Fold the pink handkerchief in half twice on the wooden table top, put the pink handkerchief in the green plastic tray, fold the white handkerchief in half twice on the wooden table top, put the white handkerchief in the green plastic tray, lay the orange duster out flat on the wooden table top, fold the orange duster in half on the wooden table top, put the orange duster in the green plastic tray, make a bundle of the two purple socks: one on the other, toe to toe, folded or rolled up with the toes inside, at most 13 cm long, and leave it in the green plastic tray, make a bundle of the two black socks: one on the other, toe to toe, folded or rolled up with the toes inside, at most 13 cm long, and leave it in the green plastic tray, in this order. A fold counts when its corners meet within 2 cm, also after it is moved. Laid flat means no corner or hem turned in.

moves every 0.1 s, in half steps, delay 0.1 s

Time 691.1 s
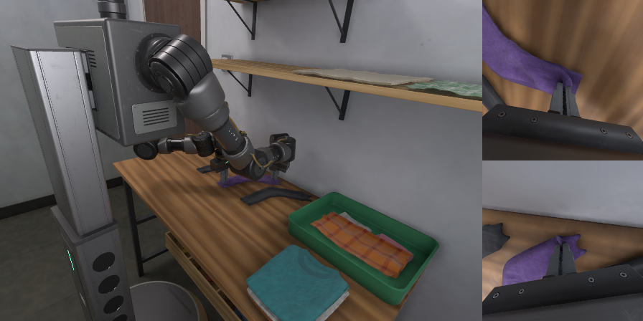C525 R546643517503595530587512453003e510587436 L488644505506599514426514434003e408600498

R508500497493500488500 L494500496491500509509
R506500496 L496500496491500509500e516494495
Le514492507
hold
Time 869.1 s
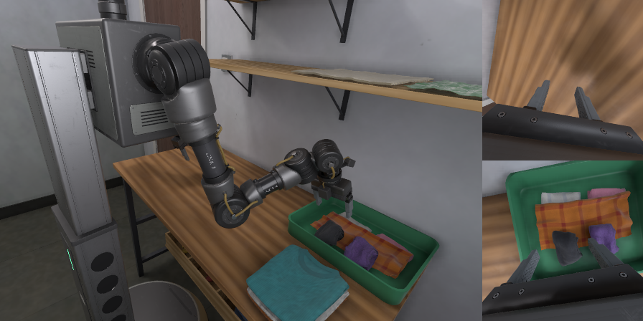C525 R581617423534592518566490426095e496603400 L447624529526593526449536422056e366591536

R489466549505498482512 L500500500500500500512
R478472561503498484500e494504474
R471474570499498488500e511498457 L500500500500500500512
R461480578499498490500e521494449
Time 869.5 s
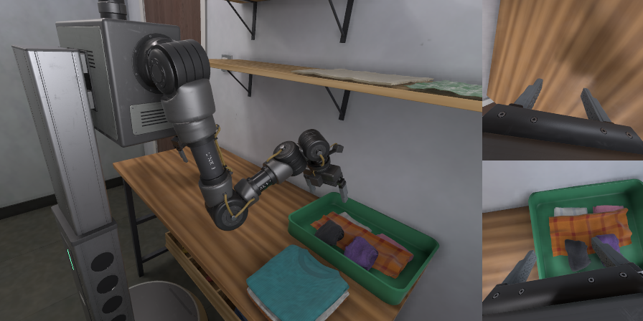C525 R578611434544587520565484426107e494604398 L447624529526593526449536422082e366591536

R453482583499498492503e531488450 L500498500500500500509
R445488579499500492500e541484455
R443490571498500494500e548480467 L498500500500500500506
R446494563498498496500
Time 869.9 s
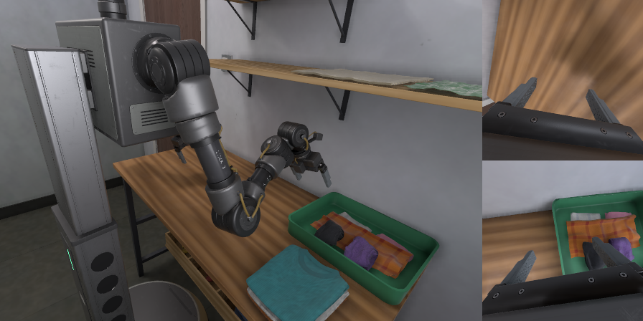C525 R568607450550585518564478427110e501601387 L447624529526593526449536422102e366591536

R450494557498498498500 L500500500500500500504
R457496549498500498500
R463498542498500498500 L500500500500500500504
R470498536
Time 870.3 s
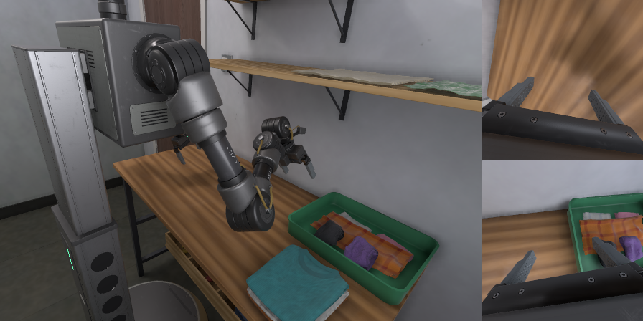C525 R559607460552584517564475427110e511597384 L447624529526593526449536422110e366591536

R476498531498500500500
R485500517
R494500508
hold
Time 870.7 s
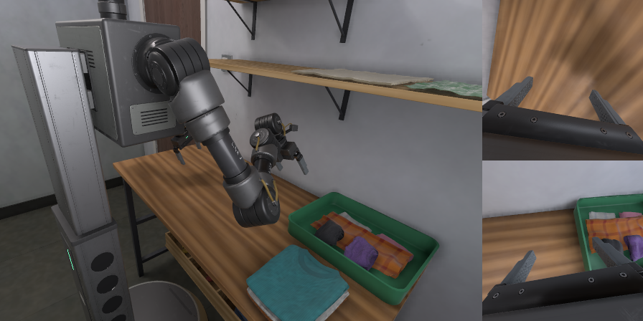C525 R554606465552584516564474427110e515595388 L447624529526593526449536422110e366591536

hold
hold
hold
hold
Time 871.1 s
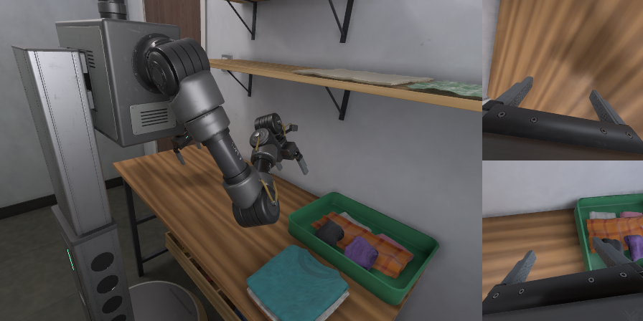C525 R554606465552584516564474427110e515596388 L447624529526593526449536422110e366591536

hold
hold
hold
hold
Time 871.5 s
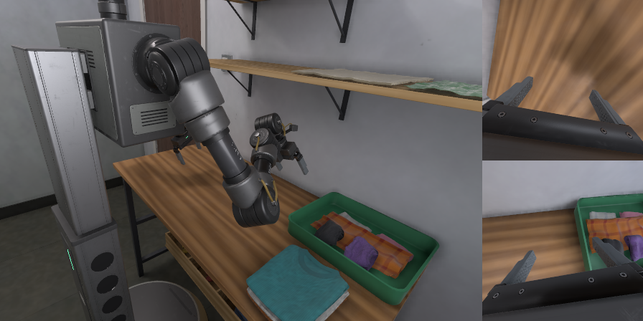C525 R555606465552584516564474427110e515596388 L447624529526593526449536422110e366591536

done
